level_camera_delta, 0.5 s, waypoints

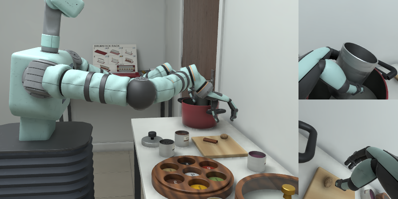R 277 320 1016, 18 98 -11, 97 -20 -14, 39, tips 13 13 105, 18 64 105, 3 65 105. L 227 289 1205, 38 74 -55, -92 24 -31, 61, tips 13 -4 105, 18 -76 105, 4 -78 105. Base. Camera 411, 0 24 97, 100 0 0

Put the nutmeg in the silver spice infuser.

R500501499477383513501t500500500i500499500m500500500 L500499500499500500485t503462492i499525498m500514499 B500501500
